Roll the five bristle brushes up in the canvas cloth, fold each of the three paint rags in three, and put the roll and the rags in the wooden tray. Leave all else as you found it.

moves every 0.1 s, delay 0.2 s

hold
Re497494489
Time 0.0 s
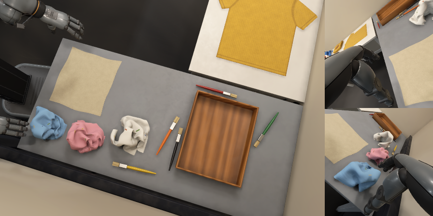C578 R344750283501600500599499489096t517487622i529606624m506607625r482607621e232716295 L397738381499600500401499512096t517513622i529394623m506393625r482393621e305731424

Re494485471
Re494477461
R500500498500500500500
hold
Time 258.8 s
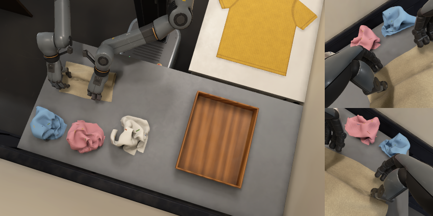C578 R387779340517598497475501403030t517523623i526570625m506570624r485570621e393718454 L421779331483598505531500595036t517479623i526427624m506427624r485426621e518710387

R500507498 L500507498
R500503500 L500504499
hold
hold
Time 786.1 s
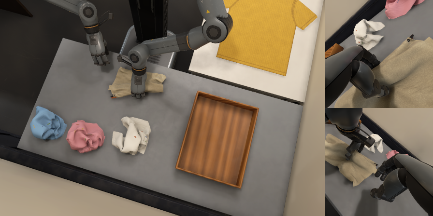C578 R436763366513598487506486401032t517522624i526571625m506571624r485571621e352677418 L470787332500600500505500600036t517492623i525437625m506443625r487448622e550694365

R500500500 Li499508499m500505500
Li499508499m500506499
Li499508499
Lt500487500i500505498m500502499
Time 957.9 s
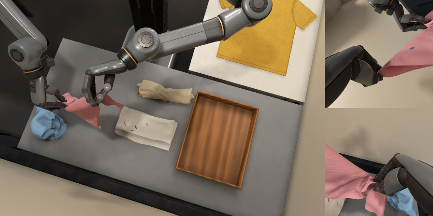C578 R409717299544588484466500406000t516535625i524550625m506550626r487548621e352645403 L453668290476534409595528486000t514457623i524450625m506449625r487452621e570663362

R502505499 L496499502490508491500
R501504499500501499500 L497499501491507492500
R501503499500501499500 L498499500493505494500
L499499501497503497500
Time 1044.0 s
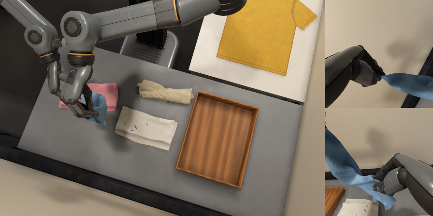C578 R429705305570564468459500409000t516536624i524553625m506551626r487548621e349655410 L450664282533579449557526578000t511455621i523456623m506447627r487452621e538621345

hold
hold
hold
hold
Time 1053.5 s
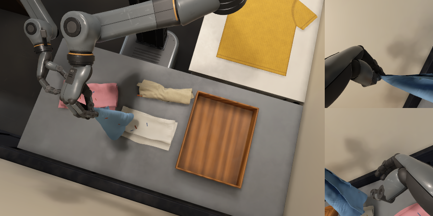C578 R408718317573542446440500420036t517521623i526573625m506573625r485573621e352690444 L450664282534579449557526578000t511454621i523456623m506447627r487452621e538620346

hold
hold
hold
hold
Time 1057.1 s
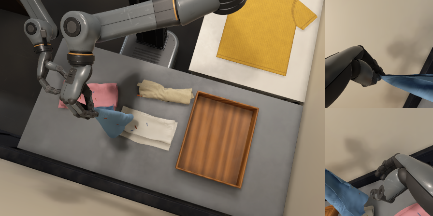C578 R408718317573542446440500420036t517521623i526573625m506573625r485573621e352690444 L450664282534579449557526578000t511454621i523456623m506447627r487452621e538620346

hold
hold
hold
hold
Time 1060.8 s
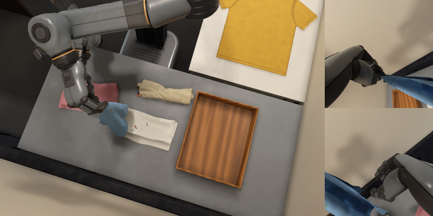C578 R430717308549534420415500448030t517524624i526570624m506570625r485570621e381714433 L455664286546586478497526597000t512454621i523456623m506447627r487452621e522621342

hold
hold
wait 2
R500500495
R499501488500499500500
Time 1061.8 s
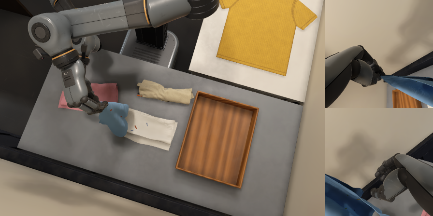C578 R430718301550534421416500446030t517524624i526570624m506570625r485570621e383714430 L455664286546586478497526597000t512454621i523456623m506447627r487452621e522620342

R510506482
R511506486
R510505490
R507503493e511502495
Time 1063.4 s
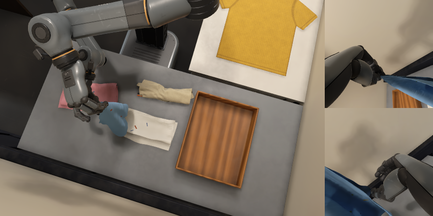C578 R436722289552534422416500445030t517524624i526570624m506570625r485570621e393714419 L455664286546586478497526597000t512454621i523456623m506447627r487452621e522621342

R507503491
R507503491
R507503492
R506503493
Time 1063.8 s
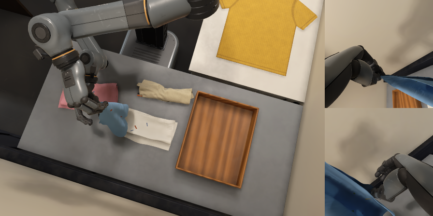C578 R439723286552534421416500445030t517524624i526570624m506570625r485570621e396714416 L455664286546586478497526597000t512454621i523456623m506447627r487452621e522621342

R505502494
R504502496
hold
hold
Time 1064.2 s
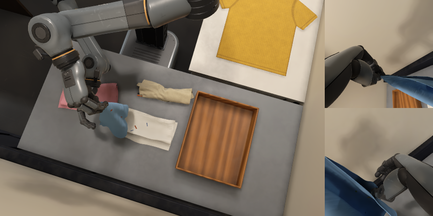C578 R442724282552534421416500445030t517524624i526570624m506570625r485570621e399713413 L455664286546586478497526597000t512454621i523456623m506447627r487452621e522621342

R500499500
hold
hold
R500500500
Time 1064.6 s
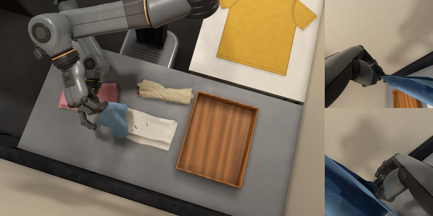C578 R442725282552534421416500445030t517524624i526570624m506570625r485570621e399713413 L455664286546586478497526597000t512454621i523456623m506447627r487452621e522621342

hold
R500500500500498500500
R501499499500496500500
R501499498499494499500
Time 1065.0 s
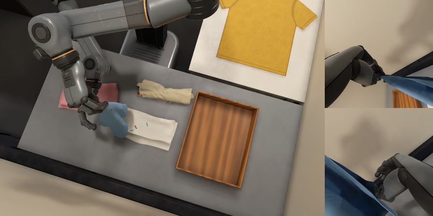C578 R442725282552534422417500445030t517524624i526570624m506570625r485570621e399713412 L455664286546586478497526597000t512454621i523456623m506447627r487452621e522621342

R501499497499492499500
R501499497500491499500
R502499497500490499500
R501499497499490500500e496498499
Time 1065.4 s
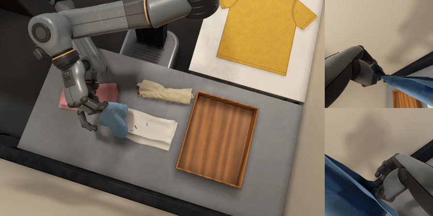C578 R443724281560533427423500436030t517524624i526570624m506570625r485570621e397712412 L455664286546586478497526597000t512454621i523456623m506447627r487452621e522621342

R501499496499491500500e500499499
R502499497499491499500e498498498
R502498497499491499500
R501499497500493499500
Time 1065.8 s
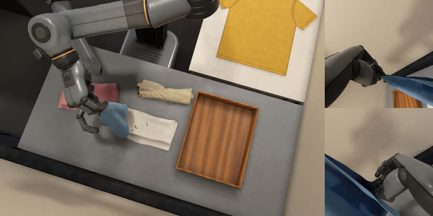C578 R444724280570532436433500426030t517524624i526570624m506570625r485570621e394711411 L455664286546586478497526597000t512454621i523456623m506447627r487452621e522620342

R500500498500495500500
hold
hold
hold
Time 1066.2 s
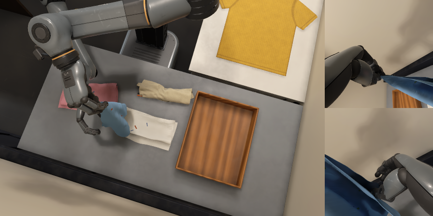C578 R445724279576531443440500420030t517524624i526570624m506570625r485570621e392709409 L455664286546586478497526597000t512454621i523456623m506447627r487452621e522621342

hold
hold
hold
hold
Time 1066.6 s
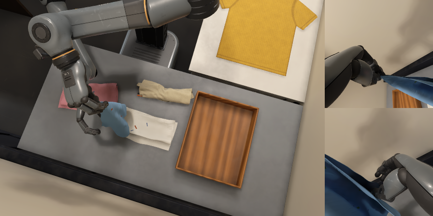C578 R445724279576531443440500420030t517524624i526570624m506570625r485570621e391708409 L455664286546586478497526597000t512454621i523456623m506447627r487452621e522621342

hold
hold
hold
hold
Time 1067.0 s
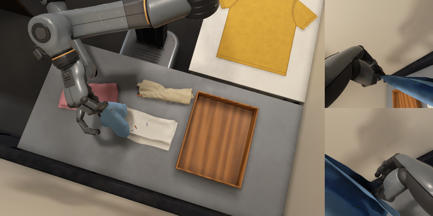C578 R445724279576531443440500420030t517524624i526570624m506570625r485570621e391708409 L455664286546586478497526597000t512454621i523456623m506447627r487452621e522621342

hold
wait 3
Rt500505500i500496500m500495500r500496500
hold
Rt500505500i500496500m500495500r500496500
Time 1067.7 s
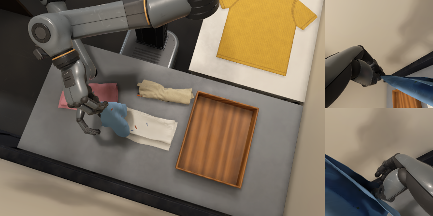C578 R445724279576531443440500420030t517524624i526570624m506570625r485570621e391708409 L455664286546586478497526597000t512454621i523456623m506447627r487452621e522621342

Rt500504500i500496500m500495500r500496500
Rt500504500i500496500m500495500r500496500
Rt500504500i500496500m500495500r500496500
Rt500504500i500496500m500495500r500496500
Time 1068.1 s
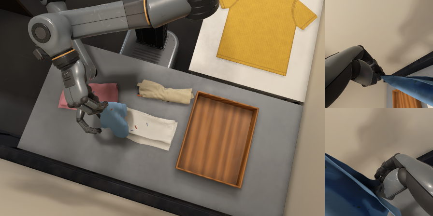C578 R445724279576531443440500420017t517530624i525565624m506563625r486564621e391708409 L455664286546586478497526597000t512454621i523456623m506447627r487452621e522621342

Rt500504500i500496500m500495500r500496500
Rt500504500i500496500m500494500r500496500
Rt500504500i500496500m500494500r500495500
Rt500504500i500495500m500494500r500495500
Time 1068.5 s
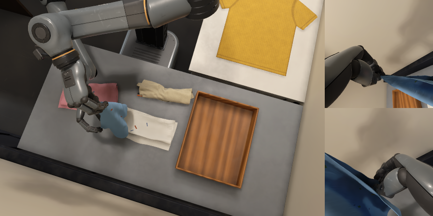C578 R445724279576531443440500420007t517535624i525560625m506557625r486559621e391708409 L455664286546586478497526597000t512454621i523456623m506447627r487452621e522621342

Rt500504500i500495500m500494500r500495500
Rt500505500i500495500m500495499r500495500
Rt500505500i499494500m500496499r500495500
Rt500507499i499494499r500495500
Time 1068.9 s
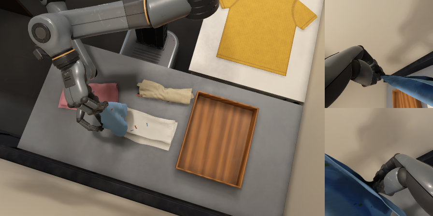C578 R445724279576531443440500420000t517538624i524555625m506550626r487554621e391708409 L455664286546586478497526597000t512454621i523456623m506447627r487452621e522621342

Rt500505499i500496499
Rt502515495i499492497m500494497
Rt503524490i499486494m500492495r500499500
Rt504530486i499483492m500490494
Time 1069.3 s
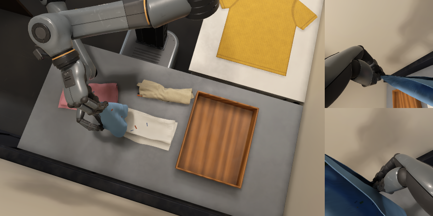C578 R445724279576531443440500420000t516538625i524553626m506550626r487548621e391708409 L455664286546586478497526597000t512454621i523456623m506447627r487452621e522621342

Rm500491495
hold
Rt505526488i499486494
hold
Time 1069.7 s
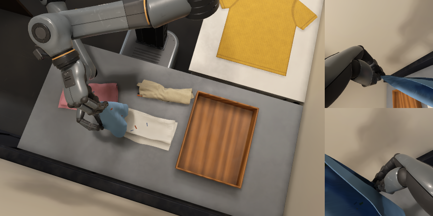C578 R445724279576531443440500420000t515543623i524550624m506548624r487548621e391708409 L455664286546586478497526597000t512454621i523456623m506447627r487452621e522621342

hold
hold
R501499500
hold
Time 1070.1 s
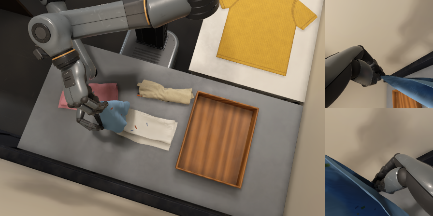C578 R445724279576531443440500420000t515543623i524550625m506548625r487548621e391708409 L455664286546586478497526597000t512454621i523456623m506447627r487452621e522621342

R502500500
R502500499
R502499499
R502499500
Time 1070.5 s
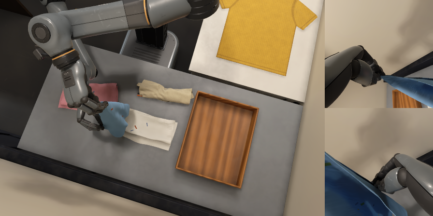C578 R445724279576531443440500420000t515543623i524550625m506548625r487548621e391708408 L455664286546586478497526597000t512454621i523456623m506447627r487452621e522621342

R502499500
R502499500
hold
hold
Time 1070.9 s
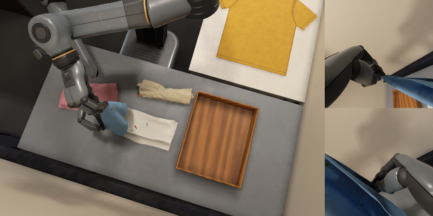C578 R446723278576531443440500420000t515543623i524550625m506548625r487548621e392708408 L455664286546586478497526597000t512454621i523456623m506447627r487452621e522621342

hold
hold
hold
hold
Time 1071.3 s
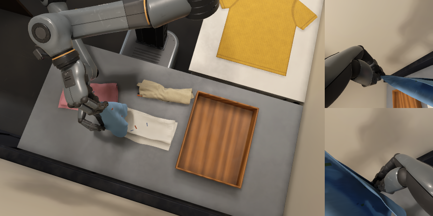C578 R446723278576531443440500420000t515543623i524550625m506548625r487548621e392708408 L455664286546586478497526597000t512454621i523456623m506447627r487452621e522621342

hold
hold
hold
hold
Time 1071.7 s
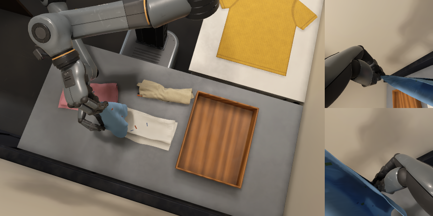C578 R446723278576531443440500420000t515543623i524550625m506548625r487548621e392708408 L455664286546586478497526597000t512454621i523456623m506447627r487452621e522621342

hold
hold
hold
hold
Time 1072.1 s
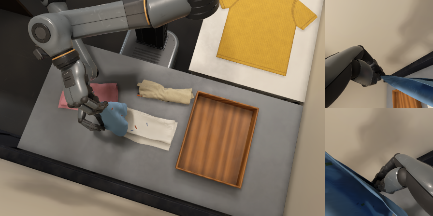C578 R446723278576531443440500420000t515543623i524550625m506548625r487548621e392708408 L455664286546586478497526597000t512454621i523456623m506447627r487452621e522621342

hold
hold
hold
hold
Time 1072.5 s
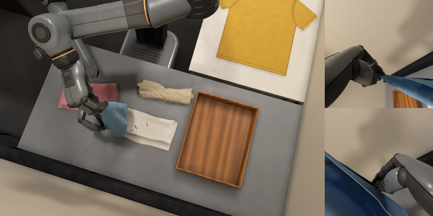C578 R446723278576531443440500420000t515543623i524550625m506548625r487548621e392708408 L455664286546586478497526597000t512454621i523456623m506447627r487452621e522621342

hold
hold
hold
hold
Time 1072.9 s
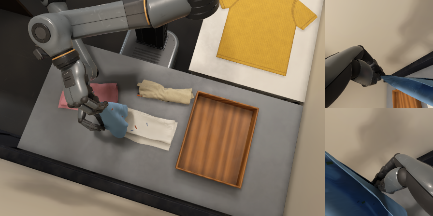C578 R446723278576531443440500420000t515543623i524550625m506548625r487548621e392708408 L455664286546586478497526597000t512454621i523456623m506447627r487452621e522621342

hold
hold
hold
hold
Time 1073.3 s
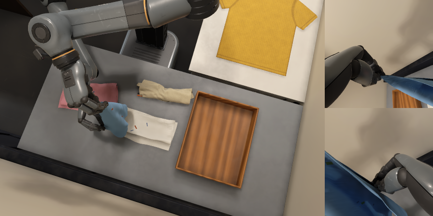C578 R446723278576531443440500420000t515543623i524550625m506548625r487548621e392708408 L455664286546586478497526597000t512454621i523456623m506447627r487452621e522621342

hold
hold
hold
hold
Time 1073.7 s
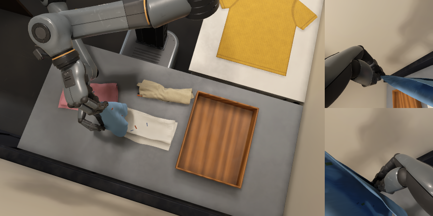C578 R446723278576531443440500420000t515543623i524550625m506548625r487548621e392708408 L455664286546586478497526597000t512454621i523456623m506447627r487452621e522621342

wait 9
R497498500500499501500
R494496500501498502500 L500500500500501501500
R489494501502496503500
R484492501503495504500 L500501500500501501500
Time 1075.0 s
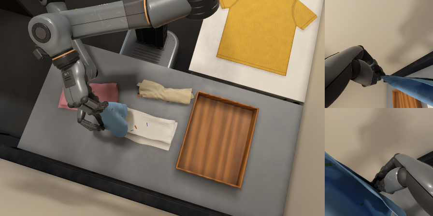C578 R446723278576531444441500419000t515543623i524550625m506548625r487548621e391708408 L455664286546586478497526597000t512454621i523456623m506447627r487452621e522621342

R480489501503494505500 L500502500500502502500
R478487502504493507500 L500502499500503503500
R478486503504493508500 L501501499500503504500
R479485504503494508500 L501501499500503504500
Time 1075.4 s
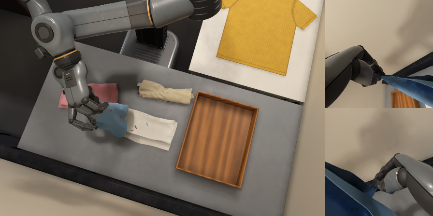C578 R439719279578539452448499415000t515543623i524550625m506548625r487548621e378698404 L455665286543587477500526597000t512454621i523456623m506447627r487452621e524621342

R480485505503494509500 L501501498501504505500
R481485505503494510500 L501501498501505506500
R480484505503495510500 L502502497501505507500
R481484505503496510500 L502502497501504507500
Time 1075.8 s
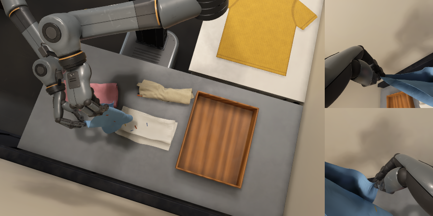C578 R430714281576552461456497410000t515543623i524550625m506548625r487548621e364680401 L455665285535590475503525597000t511454621i523457622m506446627r487452621e528622343

R482483505502496510500 L501502498501504507500
R483483506502496510500 L501502498501505507500e513501503
R484483506502497511500 L501503498502505507500
R485482506502498511500 L501503498502505507500
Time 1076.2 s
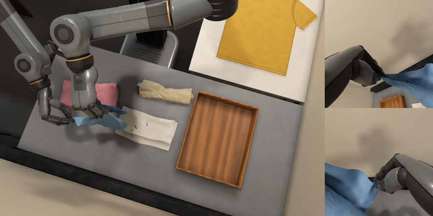C578 R422708283571562467462495408000t516543623i524551625m506548625r487548621e356661400 L455666284526593475507524597000t511454621i523457622m506446627r487452621e534623343

R486482506502498511500 L501504497502505507500
R487481506502498511500 L501503497502505507500
R487481506502498511500e505454503 L501503497502505507500
R487482507502498511500e508457502 L501504497502504507500
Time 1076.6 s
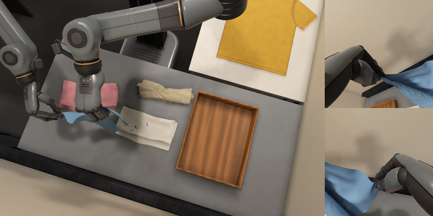C578 R415702286561574471466491406000t516544623i524551625m506548625r487548621e355642400 L455668282514596476512523597000t511454621i523458622m506446627r487452621e540624345

R487481507502498511500e510459503 L501505498502504506500
R488481506502499511500e512460504 L500504498502505506500
R490480506502500511500 L500504498502505506500
R491480506502501511500 L500505498502504506500
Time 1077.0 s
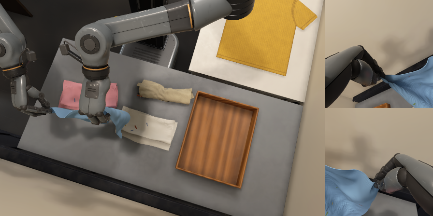C578 R408694289549584475470488405000t516544623i524551625m506548625r487548621e357624401 L455670281503598478516521596000t511454621i523458622m506446627r487452621e545626346

R492479505502501511500e513470506 L499506498502504505500
R492480506502501511500e511475507 L499506497502504505500
R491481506502502511500e511478507 L499505497502505505500
R492480506501502511500e509481507 L498506498502505505500
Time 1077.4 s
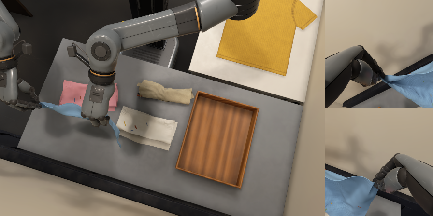C578 R403684292532592477472486405000t516544623i524551625m506548625r487548621e363610404 L454672280492598482522519596000t511454621i523458622m506446627r487452621e549628347

R494483506502501510500e506487507 L498505498502504505500
R494485504502501509500e502492506 L499504498502503504500
R496490503501501506500e500497504 L500504499502502503500
R497492501500500504500e499499503
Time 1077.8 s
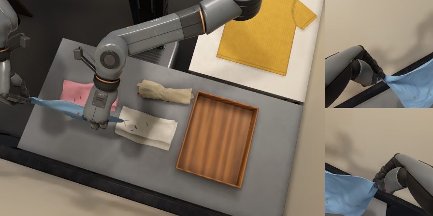C578 R398677295517596478472484405000t516544623i524551625m506548625r487548621e366602407 L453675279484598486527518595000t511454621i523459621m506446627r487452621e551630348

R498497501e499500501 L499501500
L499500500
hold
hold
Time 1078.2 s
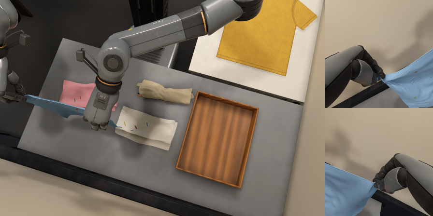C578 R397674295512597478472482406000t516544623i524551625m506548625r487548621e366601409 L453675279482598487527517595000t511454621i523459621m506446627r487452621e552631348

hold
hold
hold
hold
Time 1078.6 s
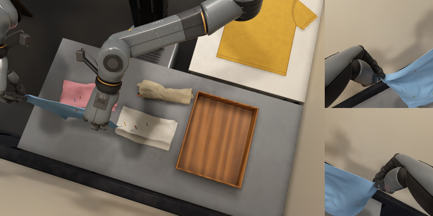C578 R397674295512597478472482406000t516544623i524551625m506548625r487548621e366601409 L453676279482598487527517595000t511454621i523459621m506446627r487452621e552631348

hold
hold
hold
hold
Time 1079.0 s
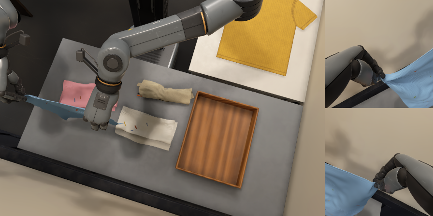C578 R397674295512597478472482406000t516544623i524551625m506548625r487548621e366601409 L453676279482598487527517595000t511454621i523459621m506446627r487452621e552631348

hold
hold
hold
hold
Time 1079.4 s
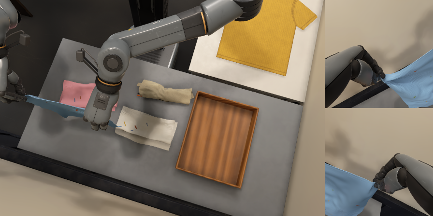C578 R397674295512597478472482406000t516544623i524551625m506548625r487548621e366601409 L453676279482598487527517595000t511454621i523459621m506446627r487452621e552631348

hold
hold
hold
hold
